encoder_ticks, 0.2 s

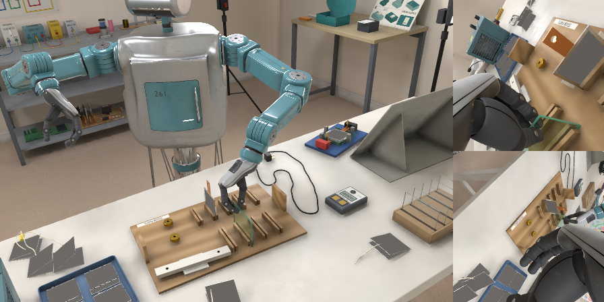R joints 81 65 -56 115 88 -74 -70, 498 -276 272, 69 -20 -69, -11 92 -37, 40, tips 15 20 124, 24 75 125, 6 75 125. L joints 78 43 -79 76 89 -48 -40, 607 223 91, 23 11 -97, -45 89 0, 0, tips 15 -40 124, 24 -53 125, 6 -53 125. Torso joints 389. Base. Camera 1496 242 785, -87 -4 -50, -1 100 -6
2964,2785,1411,3353,3044,1210,1256,40,15,20,124,24,75,125,6,75,125,2931,2533,1147,2907,3059,1502,1591,0,15,-40,124,24,-53,125,6,-53,125,389,0,0,2048

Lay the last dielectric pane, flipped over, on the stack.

2964,2785,1411,3353,3044,1210,1256,40,15,20,124,24,74,125,6,74,125,2931,2533,1147,2907,3059,1502,1592,0,17,-56,118,22,-45,122,5,-45,121,389,0,0,2048
